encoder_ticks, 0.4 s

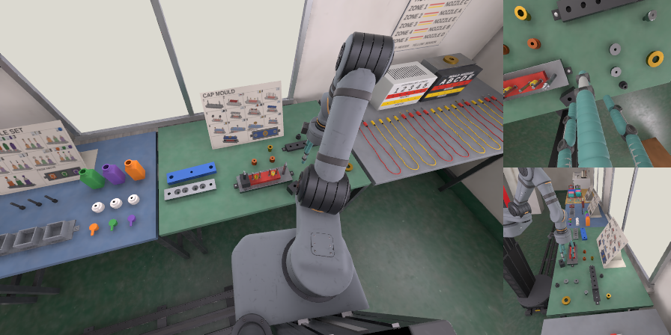R joints 15 10 35 124 -1 22 -70, 508 -169 169, 5 1 -100, 58 -81 2, 66. Torso joints 874. Base. Head -8 57. Camera 9 160 895, 54 -7 -84, -13 -99 0
2218,2159,2444,3454,2032,2302,1253,66,874,0,0,2048,1961,2695

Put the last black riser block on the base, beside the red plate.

2156,2197,2509,3604,2097,2078,1391,66,874,0,0,2048,1961,2695
